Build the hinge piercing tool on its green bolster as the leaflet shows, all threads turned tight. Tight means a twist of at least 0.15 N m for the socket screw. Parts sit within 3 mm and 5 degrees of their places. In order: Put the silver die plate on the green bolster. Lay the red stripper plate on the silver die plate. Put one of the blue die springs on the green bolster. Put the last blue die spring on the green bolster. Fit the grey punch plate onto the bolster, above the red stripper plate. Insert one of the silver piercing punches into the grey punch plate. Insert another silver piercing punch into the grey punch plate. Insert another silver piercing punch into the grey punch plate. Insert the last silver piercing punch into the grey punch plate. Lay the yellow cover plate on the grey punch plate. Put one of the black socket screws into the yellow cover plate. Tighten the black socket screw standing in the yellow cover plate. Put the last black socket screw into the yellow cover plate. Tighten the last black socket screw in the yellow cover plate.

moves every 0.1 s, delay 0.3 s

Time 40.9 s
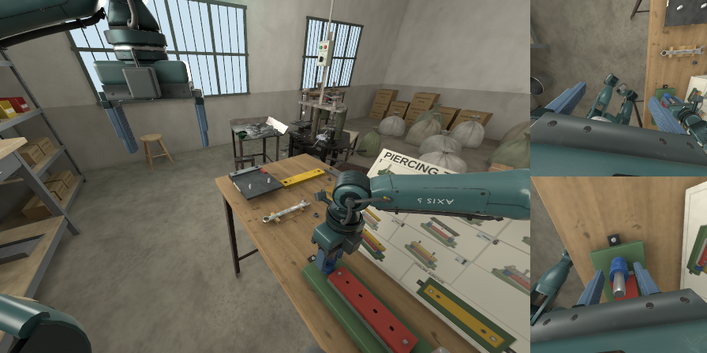C532 R541603318500600500586500551052e603528281 L457532327500600500597500524110e397501289

R508488488500515499500
R512495481500522500500
R517500475500531500500
R521504469500538500500
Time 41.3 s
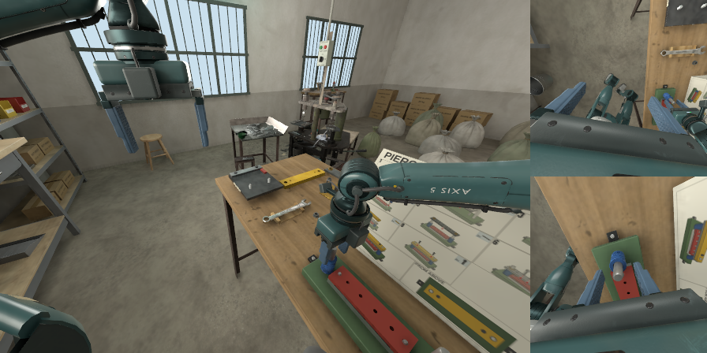C532 R543596314500600500593500537052e606524278 L457532327500600500597500524110e397501289

R521507467499539500500e522497475
R519507471499536500500e519498477
R515505478500528500500e514500481
R510503485500519500500
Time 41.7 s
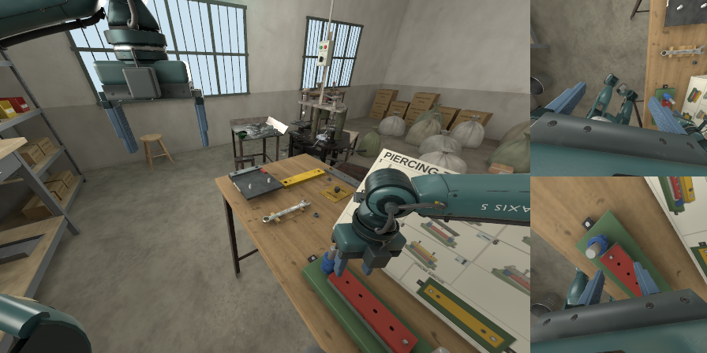C531 R550598303500600500600500491052e615523269 L457531327500600500597500524110e397501289

R506502491500511500500
R502501497
hold
hold
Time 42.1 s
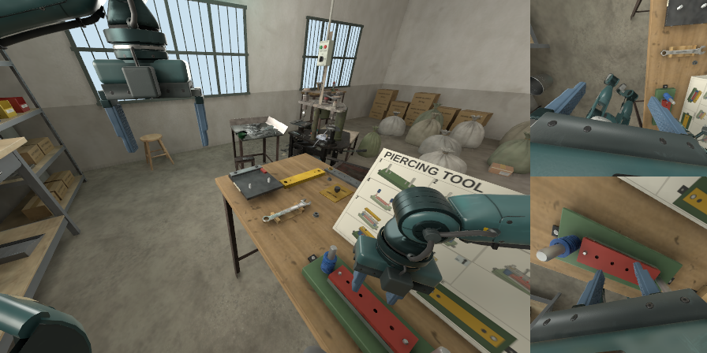C531 R555599296500600501592501460052e620523262 L457531327500600500597500524110e397500289

hold
hold
B495500501
B487499504
B476498507
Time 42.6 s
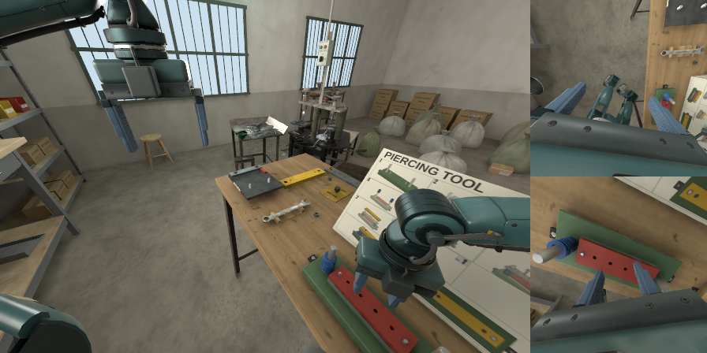C531 R555599296500600500592500460052e620523262 L457531327500600500597500524110e397500289

B467498509
B458497511
B451497513
B444496515
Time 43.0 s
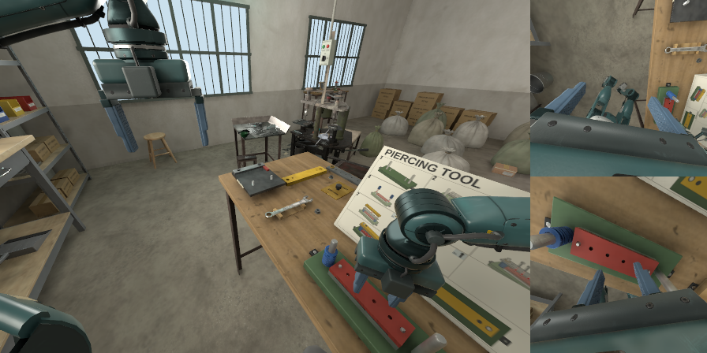C532 R555599296500600500592500460052e619523262 L457531327500600500597500524110e397500289

B439496517
B435495519
B432495519
B431495519
